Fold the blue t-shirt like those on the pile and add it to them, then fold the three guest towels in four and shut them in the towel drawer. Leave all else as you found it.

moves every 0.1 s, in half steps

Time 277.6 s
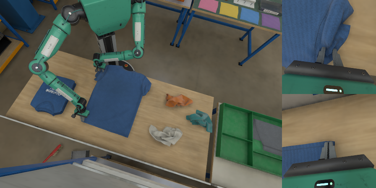C568 R397826307488588455403500525003e346719374 L421830438500600500403500525024e511753445

L509504500500500500492
L509504500
L509504500500500500494
L512504499
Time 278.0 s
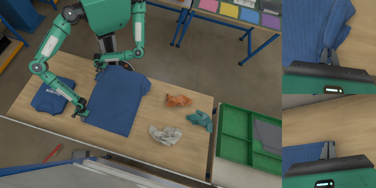C568 R397826307488588455403500525003e346719374 L422830438500600500403500526010e512753445

L509504500500500500495
L510504499500500500495
L509504500
hold
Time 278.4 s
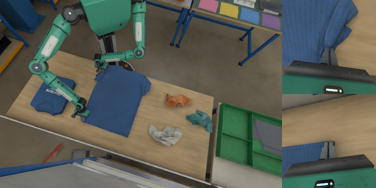C568 R397826307488588455403500525003e346719374 L423830438500600500403500526003e514753445

hold
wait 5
R501490503501502503500 L506494501501500503500
R504482502502502505500 L509482500502500505500
R506476501501504507500 L512468499501500510500
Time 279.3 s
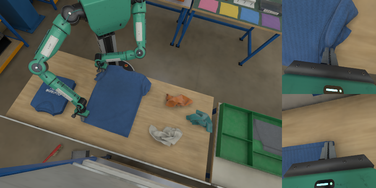C568 R397825307486589456404498526003e346719374 L424828437498600501403498525003e516752445

R509472500501506510500 L514458499502500513500
R513468500502506513500 L519452499502500513500
R517468498502506513500 L525452495504500514500
R521472495502508513500 L532456495504500514500e557480499
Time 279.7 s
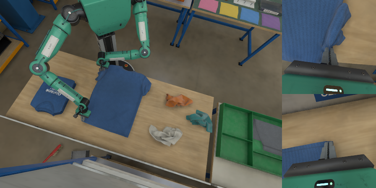C568 R400819306477588458405490530003e349718372 L428819436488599503404488525003e527750445

R523474494502508513500 L538462493504500514500e561478501
R528476495502506513500 L541466492504500514500
R527480496502506513500 L543470492502500513500
R528482495503506511500 L547474493502500513500
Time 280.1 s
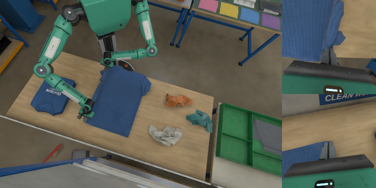C568 R405814305467586461408480535003e356719368 L437811434478598505406478525003e540745447

R529484493503506511500 L549478490502500513500
R531490494502506513500 L550486488505500512500
R532494495502506513500 L550492491505500512500
R532496495503506511500 L551496489502500513500
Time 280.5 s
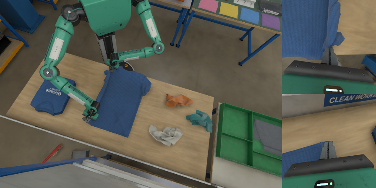C568 R411813303459584464412473538003e367721365 L447808432471595508408470524003e553742453

R533498493501506510500 L551500489502500513500
R533500493501506512500e566510488 L551504489504500514500e550482529
R532502495502506513500 L550508491504500514500
R531504494502506513500 L549514490504500514500
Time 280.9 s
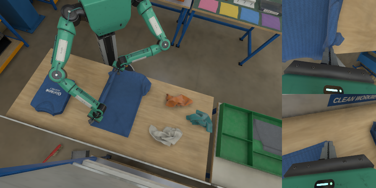C568 R419813301449580469417464542003e379723363 L459809429460591510412459523003e564739460

R528512495502506513500 L546522491503500515500
R523518494502508513500 L538530493503500515500
R520522497504508514500 L532536495503500515500
R516522500502506513500 L525540495503500515500
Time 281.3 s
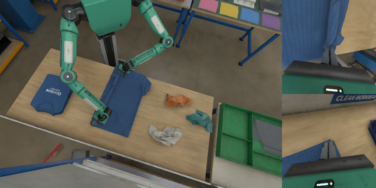C568 R423817299441576473422456545003e395728364 L467815427452587513416450522003e570740468

R511520501501506512500 L517540498504500514500
R506516501501504510500 L509532500503500511500
R504512502502504505500 L506524501501500507500e496508507
R501506503501502503500
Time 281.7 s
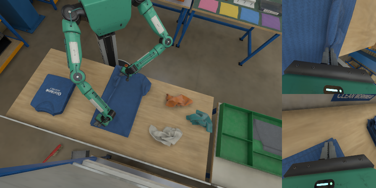C568 R426822299434572478428448547003e407732367 L471824426443581515422441521003e569743471

L499502502
hold
hold
hold
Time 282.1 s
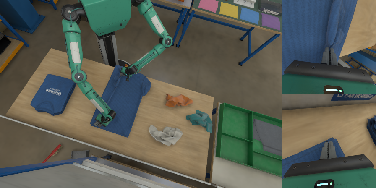C568 R426823299433571478429448547003e408732367 L471824426443581515422441521003e569743471

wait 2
R501500503 L501502503
R501504503 L501504503
R501508503 L501506503
R501510503 L502508501
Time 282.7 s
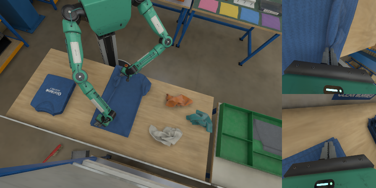C568 R426824299434571478429448547003e410733368 L471825426443581514422442521003e569743471

R503508504 L500508500
R501506503500500500519 L499506502500500500518
hold
hold
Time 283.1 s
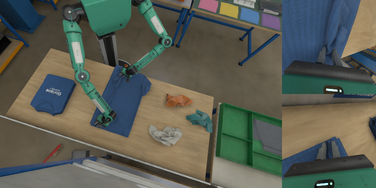C568 R426826299433571478429448547018e413735370 L471827426443581515422442521021e568744472

hold
hold
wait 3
R500494504 L502496501
R508488507 L509488500
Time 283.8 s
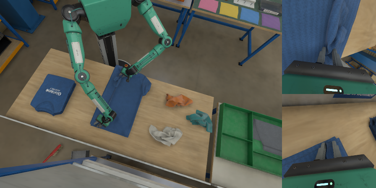C568 R426826299433571478429448547022e412734369 L471826426443581515422442521021e569744472

R519478508 L517478498
R528468511 L525466495
R534460514498500499500 L531456494500500500503
R528458520499496493500 L521454495498500492500
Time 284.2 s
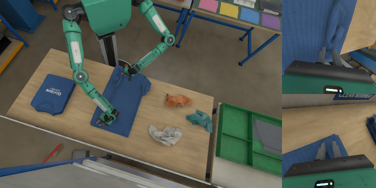C568 R432820300434572478429448547022e411732368 L476820424443581514422442521021e573740473

R520458522499494486500e443470476 L505456498496500482504
R512462525499492481500 L496458498494500474500
R510468524500490479500 L493462496493500471500
R509470521498490478500 L488466493493500471500
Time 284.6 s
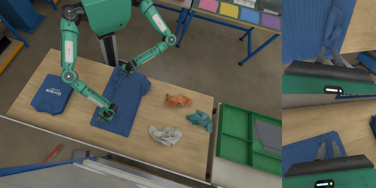C568 R436812305445579473420459543022e396726363 L477811423458590511413457523025e574733466

R509472521498490478500 L486470492492500473503e478474445
R508474523499490481500 L484476491494500474500
R506480519498492483500 L480480491494500477500
R503486515499494486500 L480486496494500481500
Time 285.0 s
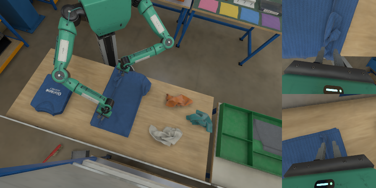C568 R438806309461586468411473537022e383722362 L472805421478597505406477525028e568729455

R502492513499494488500 L483492498496500486500
R502494508 L491496500498500492500
hold
hold
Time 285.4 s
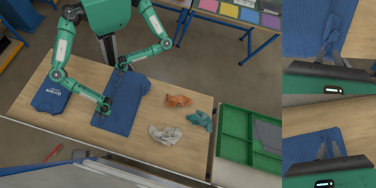C568 R438806310465587467409477535022e379722362 L471805420483599504405483525028e564729451

hold
L491504500499500497503
L480510496498500495508
L470520493498500492500
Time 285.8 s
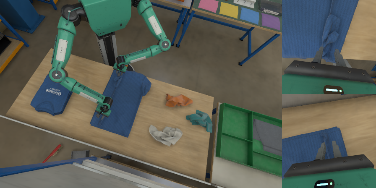C568 R438806310465587467409477535022e379722362 L468806419486599503404486525036e562730449

L466528491497500489505
L464534492498500487500
L466540491496500486504
L474546493496500486500
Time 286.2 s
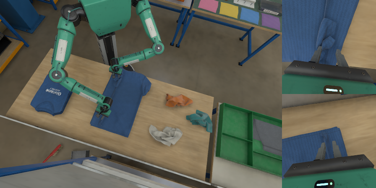C568 R438806310465587467409477535022e379722362 L461814417494600502403494525045e550734444

L482552495495500488500e452518488
L490552497497500494500
L497550501
L502540501
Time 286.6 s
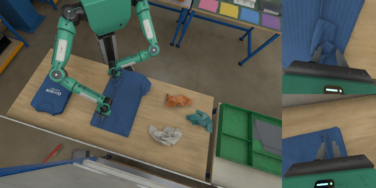C568 R438806310465587467409477535022e379721362 L458826416500600500403500525045e542739443

L502528501
L499512502
L499502502
L501500503
hold
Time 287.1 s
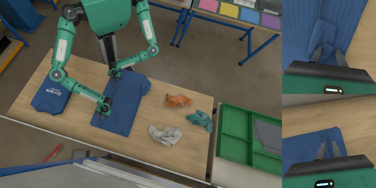C568 R438806310465587467409477535022e379721362 L458829416500600500403500525045e541741444

hold
L501498503500500500490
L501498503500500500490
hold
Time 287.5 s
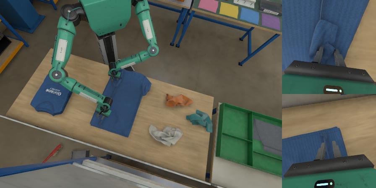C568 R438806310465587467409477535022e379721362 L458829416500600500403500525036e541741444

L499500502
L499500502500500500493
hold
hold
hold
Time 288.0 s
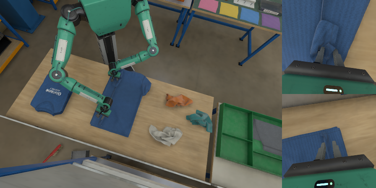C568 R438806310465587467409477535022e379721362 L458829416500600500403500525029e541741444

L501500503499500502491
hold
L501500503500500500500
hold
hold
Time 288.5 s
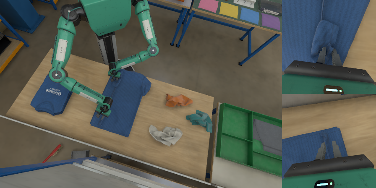C568 R438806310465587467409477535022e379721362 L458829416500600500403500525020e541741444

L501500503500500500492
hold
L501500503500500500494
L499500502500500500494
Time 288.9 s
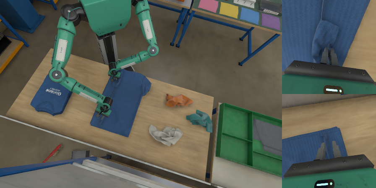C568 R438806310465587467409477535022e379721362 L458829416500600500403500525006e541741444

L501500503
hold
hold
L501500503499500502490
hold
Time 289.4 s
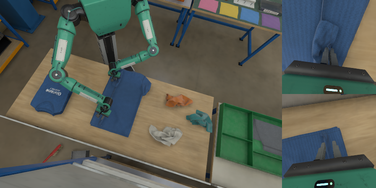C568 R438806310465587467409477535022e379721362 L458829416500600500403500526004e541741444

hold
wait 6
L503490504501500503500
L505478503502500508500
L511466501504500514500
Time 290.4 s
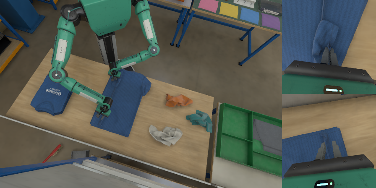C568 R438806310465587467409477535022e379721362 L459827416497600501403497525004e543740444

L518458501504500518500e547478510
L530464498506500522500
L540474497507500524500
L549482494506500526500
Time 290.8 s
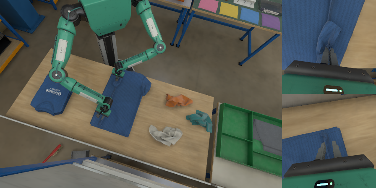C568 R438806310465587467409477535022e379721362 L465820415482598505405481525004e555736449

L551488494506500523500
L549492493506500519500
L544496494503500515500
L537498495502500513500
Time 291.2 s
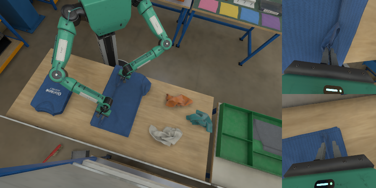C568 R438806310465587467409477535022e379721362 L475818413468594508409467524004e566734457

L528498499502500508500
L513498500502500505500
hold
L501498503
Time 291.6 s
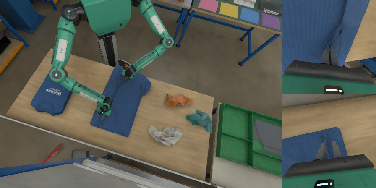C568 R438806310465587467409477535022e379721362 L479818412464593509410462524004e569734460

hold
hold
L506500501501500503500
L514500499501500507500e509496505
L526502498503500511500
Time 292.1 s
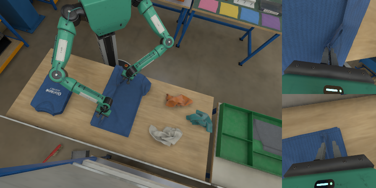C568 R438806310465587467409477535022e379722362 L480818412462592510411460524004e570733461

L534504496503500515500
L536506497505500516500
L534510496505500516500
L534514496503500515500
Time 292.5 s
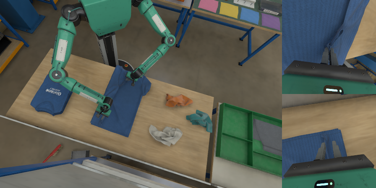C568 R438806310465587467409477535022e379722362 L488820411452587513416450522004e573735466

L529518497502498513500
L523516499501498507500
L516512500500500504500
hold
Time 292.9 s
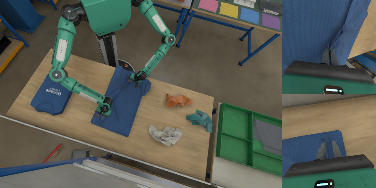C568 R438806310465587467409477535022e379722362 L493823410446583513419445521004e574737470

hold
L499498502
hold
L499498502
L495490502501500498500
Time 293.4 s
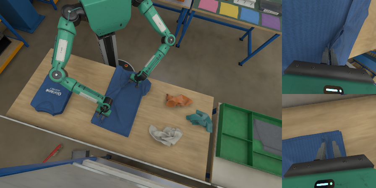C568 R438806310465587467409477535022e379722362 L493824410446583514420444521004e573737470

L486480501498500495500
L477470501498500492500
L470462500497500489500
L464458499496500486500e493470462
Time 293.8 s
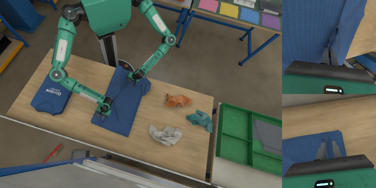C568 R438806310465587467409477535022e379722362 L489818409451587512416450522004e574734466

L459460500497500485500e487472457
L454462500496500482500
L452466504496500482500
L451466503496500482500
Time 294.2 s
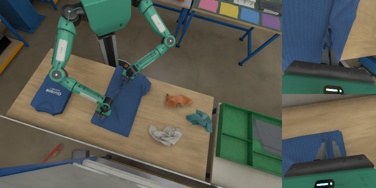C568 R438806310465587467409476535022e379722362 L479810409463592510411462523004e570729457

L451470503494502481500
L447474505494502481500
L447474505494500481500
L451478506496500482500
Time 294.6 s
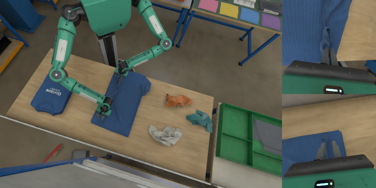C568 R438806310465587467409477535022e379722362 L468804409476597506406476525004e561726446

L456482506495500484500
L464488508496500486500
L474492506496500491500
L486494504
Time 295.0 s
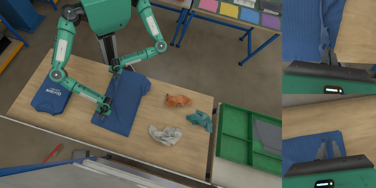C568 R438806310465587467409477535022e379722362 L460802410486599503404486525004e552725439

hold
hold
L501500503
hold
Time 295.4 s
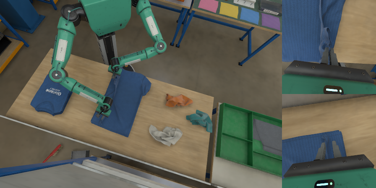C568 R438806310465587467409477535022e379722362 L459801410486599503404486525004e552725439

L499498502501500498500
L501498503
hold
hold
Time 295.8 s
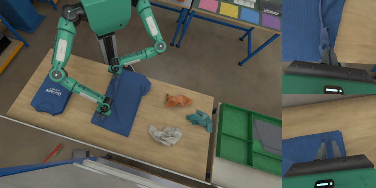C568 R438806310465587467409477535022e379722362 L459801410487599504404486525004e552725439

hold
hold
R498504499500498496503
R496512495500496491510
R491520488499494486500
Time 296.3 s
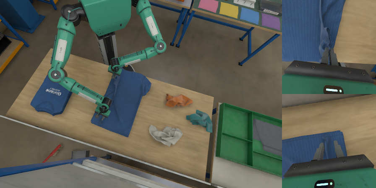C568 R437808309469589466408481533032e378722363 L459801410487599504404486525004e552725439

R489526483498492478507
R487530482499490477500
R488528484498490478503e475504509
R491522488498492483500
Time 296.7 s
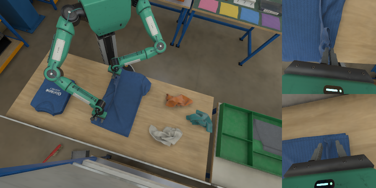C568 R435815304486592464404496527042e370723365 L459801410487599504404486525004e552725439

R494514490499496488500
R496506495499498493500
R499500502
hold
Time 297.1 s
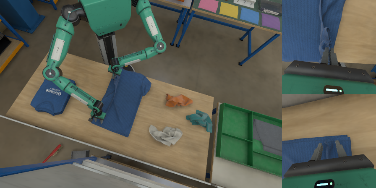C568 R434816303491593463403501525042e368723366 L459801410487599504404486525004e552725439

hold
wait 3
R504498502
hold
hold
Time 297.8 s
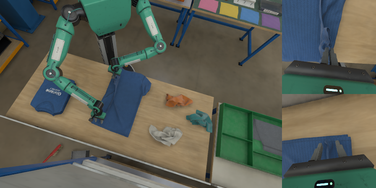C568 R434816303491593463403501525042e368724366 L459801410487599504404486525004e552725439

hold
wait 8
R501504503
R501512503
R500522500
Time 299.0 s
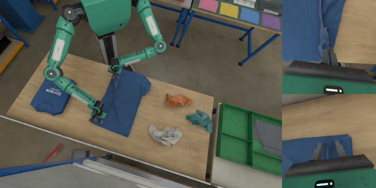C568 R434818303491593464403501525042e369724366 L459801410487599504404486525004e552725439

R502530496
R502534496
R503532499
R500524500
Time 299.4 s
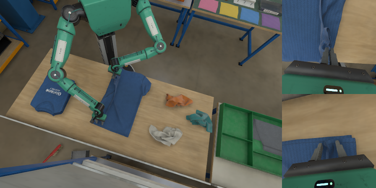C568 R435826302491593464403500525042e373728367 L459801410487599504404486525004e552725439

R502514501
R500506500
hold
hold
hold
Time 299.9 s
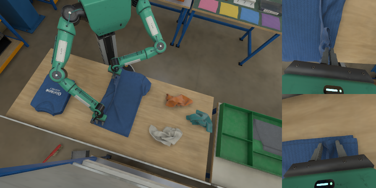C568 R435828302491593464403500525042e374730367 L459801410487599504404486525004e552725439

R501498503500500500492
hold
hold
hold
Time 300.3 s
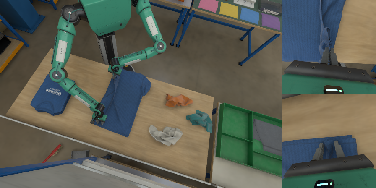C568 R435828302491593464403500525034e374730367 L459801410487599504404486525004e552725439

R501496503500500500490
R501496503500500500490
hold
hold
R501498503499500502492
